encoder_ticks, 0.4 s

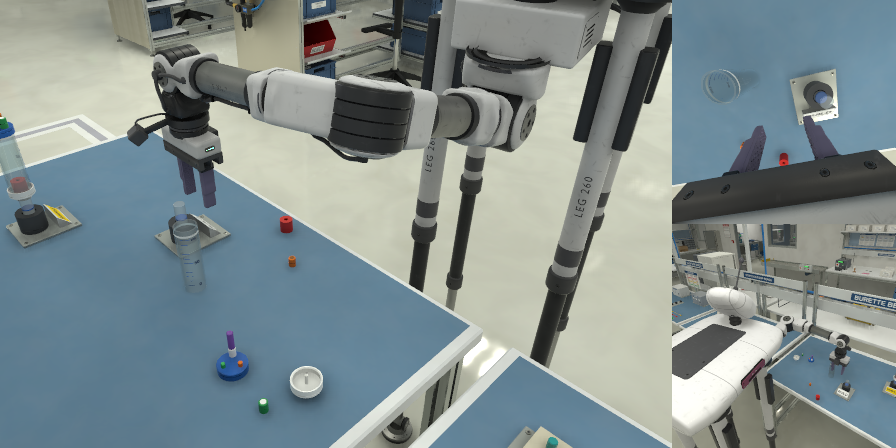R joints 2 107 92 99 73 85 91, 552 -409 137, 0 0 -100, -20 -98 0, 53. Torso joints 646. Base. Camera 1116 260 642, -69 -46 -56, -56 83 1
2076,3267,3099,3174,2883,3019,3085,53,646,0,0,2048

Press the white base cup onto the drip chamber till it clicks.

1851,3262,3083,3361,2902,2987,3124,65,647,0,0,2048
